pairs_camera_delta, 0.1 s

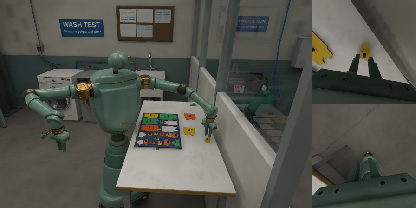R -566 272 1153, -1 92 39, -90 -18 39, 26. L 399 238 1470, -2 92 39, 56 33 -76, 26. Base. Camera 827, 1 -92 -39

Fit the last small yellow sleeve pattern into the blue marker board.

R: position x=+0 y=+0 z=+0 | L: position x=+0 y=+5 z=+1 | base forward=+0 left=+0 turn_left=+0.0
